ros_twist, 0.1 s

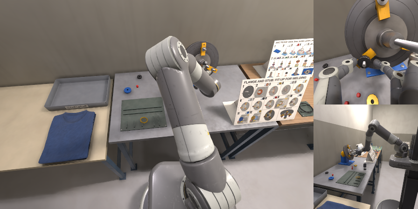R 757 -83 1046, 90 10 -43, -2 -96 -28, 45, tips 0 -36 176, 30 119 162, 0 32 178, -30 119 162. Base. Head 0 54. Camera 13 157 1694, 59 0 -81, 0 -100 0

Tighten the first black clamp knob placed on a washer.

twist: {linear: {x: 0.000, y: 0.000, z: 0.000}, angular: {x: 0.00, y: 0.00, z: 0.00}}
gripper: {position: 0.041}
thumb: {thumb_x: 0.000, thumb_y: 0.000, thumb_z: 0.000}
index: {index_x: 0.000, index_y: 0.026, index_z: -0.026}
middle: {middle_x: 0.000, middle_y: -0.029, middle_z: 0.006}
ring: {ring_x: 0.000, ring_y: 0.030, ring_z: -0.025}
cmd_vel: {linear: {x: 0.000, y: 0.000}, angular: {z: 0.00}}
head: {pan: 0.00, tilt: 0.00}
